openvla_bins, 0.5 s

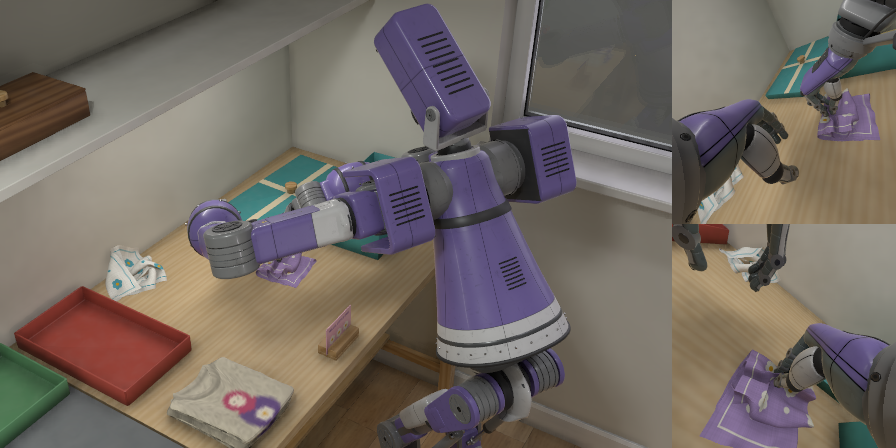R -158 81 2125, 0 83 56, -88 -26 39, 0, tips 15 37 126, 22 50 126, 6 52 126, -12 47 122. L -254 78 2002, 7 81 59, 14 58 -80, 46, tips 15 -16 124, 21 -77 125, 4 -77 126, -13 -78 121. Base. Camera 1281, 0 -83 -55

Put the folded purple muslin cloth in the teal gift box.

129 117 120 128 127 130 0 128 128 128 128 128 128 128 128 128 128 128 128 128 128 128 128 128 128 123 128 128 128 128 128 128 128 128 128 128 128 128 128 128 128
